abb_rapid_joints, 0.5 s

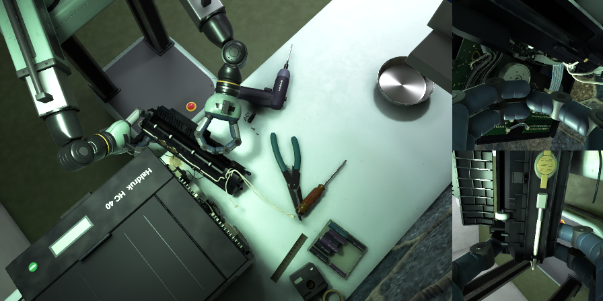R joints 24 73 73 36 -100 48, 449 -189 856, -13 70 -71, 22 -67 -70, 47, tips 0 -33 145, 12 33 146, -12 31 146. L joints -11 72 115 78 -46 -166, 666 -126 926, 47 -81 -36, 76 58 -30, 0, tips 0 8 129, 12 -6 130, -12 -4 130. Torso joints 666. Camera 942 -238 1765, -29 16 -94, 69 72 -9
T_ROB_R: MoveAbsJ [23.6,72.6,72.7,36.4,-99.7,47.9], vmax, fine, tool0;
T_ROB_R: g_MoveTo 47.5;
T_ROB_R: Set_thumb [0.0,-32.6,144.5];
T_ROB_R: Set_index [11.5,33.3,146.0];
T_ROB_R: Set_middle [-11.5,30.6,146.3];
T_ROB_L: MoveAbsJ [-11.2,72.3,115.4,77.8,-45.6,-165.8], vmax, fine, tool0;
T_ROB_L: g_MoveTo 0.0;
T_ROB_L: Set_thumb [0.0,7.8,128.9];
T_ROB_L: Set_index [11.5,-6.1,130.2];
T_ROB_L: Set_middle [-11.5,-4.4,130.1];
Set_torso [666.4];

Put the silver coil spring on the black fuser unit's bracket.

T_ROB_R: MoveAbsJ [23.6,72.7,73.7,36.4,-100.0,48.2], vmax, fine, tool0;
T_ROB_R: g_MoveTo 32.6;
T_ROB_R: Set_thumb [0.0,0.4,131.6];
T_ROB_R: Set_index [11.5,5.2,138.7];
T_ROB_R: Set_middle [-11.5,6.2,138.9];
T_ROB_L: MoveAbsJ [-9.9,71.6,147.2,78.4,-45.2,-166.7], vmax, fine, tool0;
T_ROB_L: Set_thumb [0.0,6.4,127.6];
T_ROB_L: Set_index [11.5,-4.3,129.0];
T_ROB_L: Set_middle [-11.5,-4.3,130.1];
